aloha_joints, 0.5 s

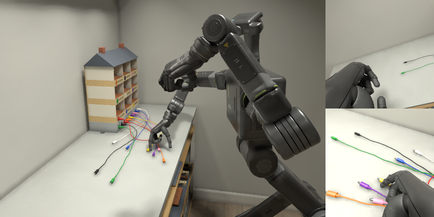R joints 82 56 -104 127 39 -46 100, 400 -100 22, -13 48 -87, 99 3 -14, 56, tips 15 -2 124, 15 95 125, 6 43 74, -10 40 66, -21 39 60. L joints 118 82 -58 116 107 -98 47, 335 327 401, 0 -29 -96, -100 0 0, 10, tips 17 -29 106, 18 -65 108, 6 -43 74, -10 -40 66, -21 -39 59. Torso joints 250. Base. Camera 365 1132 602, 2 -95 -30, -100 -2 -1
[2.053, 1.432, -1.019, 2.027, 1.865, -1.710, 0.820, 0.11, 0.017, -0.029, 0.106, 0.018, -0.065, 0.108, 0.006, -0.043, 0.074, -0.010, -0.040, 0.066, -0.021, -0.039, 0.059, 1.438, 0.984, -1.814, 2.219, 0.687, -0.796, 1.743, 0.58, 0.015, -0.002, 0.124, 0.015, 0.095, 0.125, 0.006, 0.043, 0.074, -0.010, 0.040, 0.066, -0.021, 0.039, 0.060, 0.250, 0.000, 0.000, 0.000]

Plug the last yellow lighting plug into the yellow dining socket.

[2.053, 1.432, -1.019, 2.027, 1.865, -1.710, 0.821, 0.11, 0.017, -0.029, 0.106, 0.018, -0.065, 0.108, 0.006, -0.043, 0.074, -0.010, -0.040, 0.065, -0.021, -0.038, 0.058, 1.455, 0.996, -1.797, 2.229, 0.696, -0.818, 1.751, 0.46, 0.015, 0.007, 0.120, 0.015, 0.085, 0.118, 0.006, 0.043, 0.074, -0.010, 0.040, 0.065, -0.021, 0.039, 0.060, 0.250, 0.000, 0.000, 0.000]
